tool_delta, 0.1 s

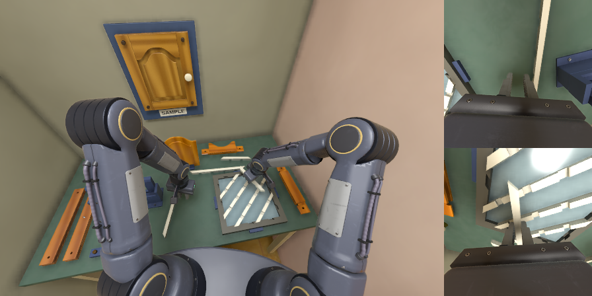R 145 700 439, -5 97 23, -80 10 -59, 13. L -176 704 348, -6 100 1, -99 -7 15, 23. Base. Camera 769, 0 74 68, 100 0 0

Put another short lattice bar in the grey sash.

R523549490496500486487 L512540504498501493500 B500500500
